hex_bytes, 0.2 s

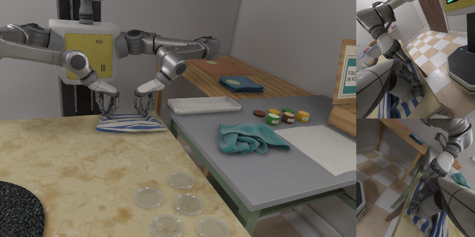R -222 468 949, 0 100 0, 94 0 34, 0, tips 17 42 135, 24 54 136, 6 53 136, -11 52 132. L -84 469 999, 0 100 0, 94 0 34, 0, tips 17 -40 135, 26 -52 135, 6 -53 136, -11 -51 132. Base. Camera 1245, 6 44 90, 99 -13 0

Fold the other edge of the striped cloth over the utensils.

7F08007E0800800800FF88008008008008008008008008008008008007F48017E2800800800FFF800800800800800800800800800800800800800800800
